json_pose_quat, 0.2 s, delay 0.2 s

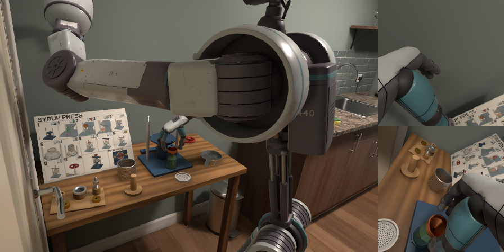R 522 -214 133, 1 0 -100, 59 81 0, 60, tips 21 14 153, 30 95 155, 5 95 155. L 862 48 618, 0 1 -100, -94 33 1, 119, tips 21 14 152, 30 -130 154, 6 -130 154. Base. Camera -184 685 705, 52 -77 -37, -80 -59 8
{"right": {"position": [0.522, -0.214, 0.133], "rotation": [0.006, 0.310, 0.951, 0.000], "gripper": 0.060, "thumb": [0.021, 0.014, 0.153], "index": [0.030, 0.095, 0.155], "middle": [0.005, 0.095, 0.155]}, "left": {"position": [0.862, 0.048, 0.618], "rotation": [0.000, -0.577, 0.816, 0.003], "gripper": 0.119, "thumb": [0.021, 0.014, 0.152], "index": [0.030, -0.130, 0.154], "middle": [0.006, -0.130, 0.154]}, "base": [0.000, 0.000, 0.000]}

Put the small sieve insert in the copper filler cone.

{"right": {"position": [0.537, -0.162, 0.163], "rotation": [0.007, 0.343, 0.939, 0.001], "gripper": 0.062, "thumb": [0.021, 0.017, 0.153], "index": [0.030, 0.098, 0.155], "middle": [0.006, 0.099, 0.155]}, "left": {"position": [0.862, 0.047, 0.618], "rotation": [0.000, -0.577, 0.817, 0.003], "thumb": [0.021, 0.013, 0.152]}}
